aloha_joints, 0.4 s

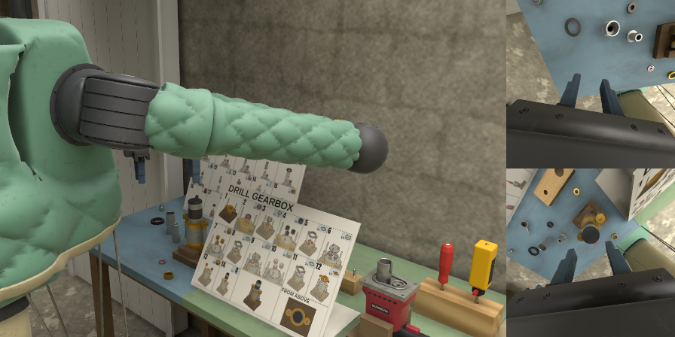R joints 75 35 -85 131 78 -96 133, 523 -22 268, -1 0 -100, -63 -78 0, 50. L joints 82 60 -101 131 -105 79 -138, 556 236 197, 0 0 -100, -51 -86 0, 34. Torso joints 750. Base. Camera -545 -954 762, 78 53 -32, 57 -82 1
[1.430, 1.046, -1.755, 2.289, -1.836, 1.386, -2.408, 0.31, 1.301, 0.612, -1.475, 2.284, 1.361, -1.668, 2.328, 0.45, 0.750, 0.000, 0.000, 0.000]

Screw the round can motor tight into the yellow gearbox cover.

done
